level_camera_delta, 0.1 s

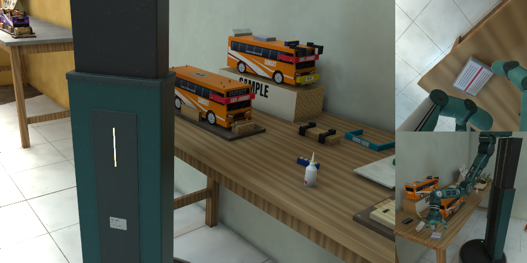R -287 425 1666, 0 100 0, 82 0 -57, 79, tips 0 29 107, 50 29 153, -50 29 153. Base. Camera 481, 1 36 93, 100 -3 0

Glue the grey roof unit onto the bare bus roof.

R502520499501501499501t500500499i500501500m500500500 B500500500
